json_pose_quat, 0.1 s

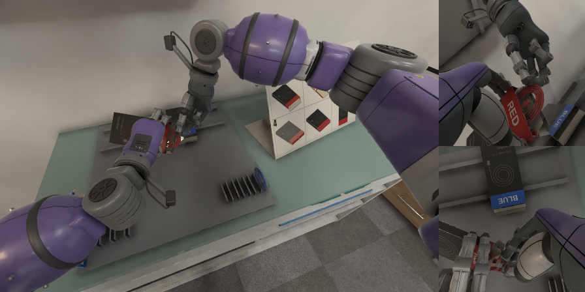R 517 -39 163, -44 64 -63, 54 -36 -76, 4, tips 15 37 124, 24 55 125, 7 55 125, -11 43 56. L 527 19 148, 72 -9 -69, -60 41 -68, 82, tips 15 2 125, 24 -94 126, 6 -95 126, -10 -43 56. Base. Head -19 49. Camera 167 -25 488, 62 -21 -76, -32 -95 0
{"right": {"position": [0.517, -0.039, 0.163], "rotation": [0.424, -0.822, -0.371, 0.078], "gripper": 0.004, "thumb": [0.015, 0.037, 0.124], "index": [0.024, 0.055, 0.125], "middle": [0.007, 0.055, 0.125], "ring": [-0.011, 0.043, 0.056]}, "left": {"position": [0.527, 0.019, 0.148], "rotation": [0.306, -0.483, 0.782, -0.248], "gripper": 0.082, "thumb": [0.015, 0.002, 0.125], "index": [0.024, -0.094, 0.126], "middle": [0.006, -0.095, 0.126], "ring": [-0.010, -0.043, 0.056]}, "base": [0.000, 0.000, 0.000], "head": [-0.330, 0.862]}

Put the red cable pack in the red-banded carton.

{"right": {"rotation": [0.424, -0.821, -0.374, 0.080], "gripper": 0.000, "thumb": [0.017, 0.048, 0.120], "index": [0.022, 0.050, 0.123], "middle": [0.006, 0.050, 0.123], "ring": [-0.010, 0.043, 0.056]}, "left": {"position": [0.527, 0.019, 0.149], "gripper": 0.067, "thumb": [0.016, -0.015, 0.126], "index": [0.023, -0.084, 0.127], "middle": [0.006, -0.089, 0.126], "ring": [-0.010, -0.043, 0.055]}}
